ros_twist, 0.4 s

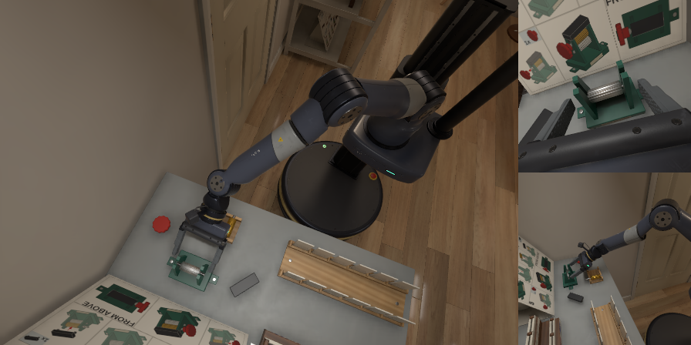R 766 -259 77, 83 16 -54, 19 -98 -1, 98. Camera 782 -117 859, -38 -17 -91, -57 82 9

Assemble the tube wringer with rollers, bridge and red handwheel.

twist: {linear: {x: -0.049, y: -0.002, z: 0.030}, angular: {x: 0.11, y: 0.15, z: -0.63}}
gripper: {position: 0.110}
